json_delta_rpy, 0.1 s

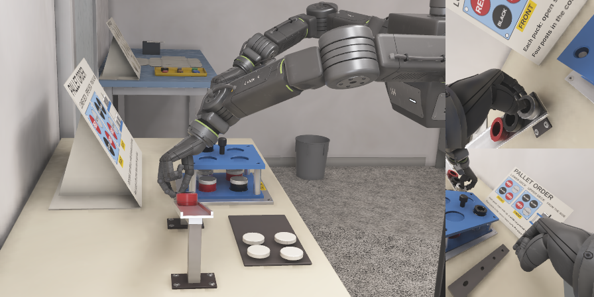R 521 -224 151, 16 24 -96, 93 29 22, 0, tips 17 37 67, 15 40 104, 5 37 62, -8 34 55, -19 33 51. L 653 165 57, 0 30 -95, -100 0 0, 2, tips 13 -31 104, 20 -47 105, 5 -46 104, -8 -34 53, -18 -33 48. Camera 706 1355 476, -12 -96 -26, -99 11 3

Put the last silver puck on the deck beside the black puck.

{"left": {"position": {"x": -0.2, "y": -0.8, "z": 5.0}, "grip": 0.00}}
